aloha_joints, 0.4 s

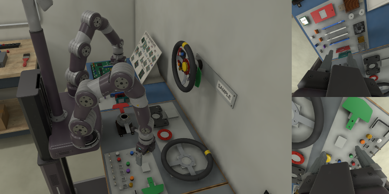R joints 16 16 30 120 6 14 30, 331 -261 965, 1 2 -100, -80 -61 -2, 94. L joints 37 17 10 117 0 36 23, 334 392 1062, 1 0 -100, 87 -50 1, 46. Torso joints 783. Base. Camera 93 -1014 1951, 23 76 -61, 96 -28 2
[0.644, 0.297, 0.174, 2.034, 0.007, 0.628, 0.396, 0.49, 0.284, 0.279, 0.528, 2.097, 0.112, 0.237, 0.526, 1.00, 0.783, 0.000, 0.000, 0.000]

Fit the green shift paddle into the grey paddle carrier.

[0.643, 0.297, 0.175, 2.034, 0.005, 0.627, 0.398, 0.49, 0.564, 0.458, 0.502, 1.921, 0.029, 0.251, 0.920, 1.00, 0.783, 0.000, 0.000, 0.000]
